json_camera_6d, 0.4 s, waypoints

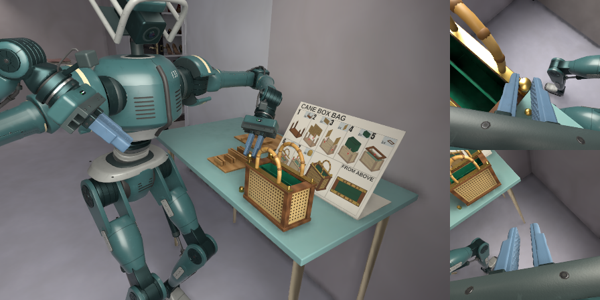R -190 -15 535, 68 64 36, 12 39 -91, 17. L 82 10 914, -35 90 -25, -87 -22 45, 18. Base. Camera 1321, 2 -92 -40
{"right": {"position": [-0.190, -0.015, 0.535], "rotation": [0.721, -0.667, -0.190, 0.117, 0.387, -0.915], "gripper": 0.017}, "left": {"position": [0.082, 0.010, 0.914], "rotation": [-0.350, -0.377, -0.858, -0.867, -0.215, 0.449], "gripper": 0.018}, "base": [0.000, 0.000, 0.000]}

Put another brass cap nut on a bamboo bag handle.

{"right": {"position": [-0.190, -0.015, 0.535], "rotation": [0.721, -0.667, -0.190, 0.117, 0.387, -0.915], "gripper": 0.017}, "left": {"position": [0.081, 0.018, 0.918], "rotation": [-0.350, -0.377, -0.858, -0.867, -0.215, 0.449], "gripper": 0.000}, "base": [0.000, 0.000, 0.000]}
